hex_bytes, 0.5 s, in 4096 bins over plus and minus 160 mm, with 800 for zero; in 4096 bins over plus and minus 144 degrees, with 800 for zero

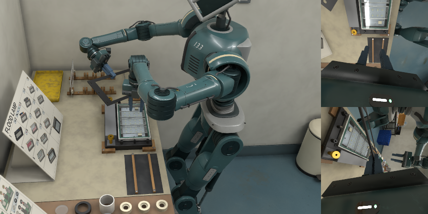R -167 915 1479, 68 42 -60, 45 -89 -10, 3. L -40 887 1195, -1 100 0, 100 1 -9, 32. Base. Camera 1124, 4 59 81, 100 -7 0

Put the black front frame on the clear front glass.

78273CC6E6EA7D1897FF0BCA7B27C07FF7FC9D8B58800800800
